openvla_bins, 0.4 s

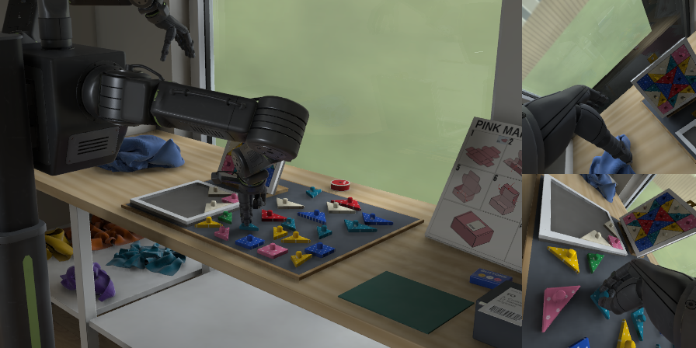R -33 106 1658, 0 96 29, -1 -29 96, 6, tips 13 29 105, 21 47 106, 5 47 106, -8 34 52, -18 33 48. L -227 -322 1928, 0 96 29, -71 21 -68, 81, tips 13 10 103, 18 -89 104, 3 -90 105, -11 -90 102, -24 -88 86. Base. Camera 624, 0 -96 -29

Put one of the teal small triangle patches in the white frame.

118 96 145 129 94 118 0 128 128 128 128 128 128 128 128 128 128 128 126 128 128 126 128 128 128 128 128 128 255 128 128 128 128 128 128 128 128 128 128 128 128 128 128 128 128 128 128
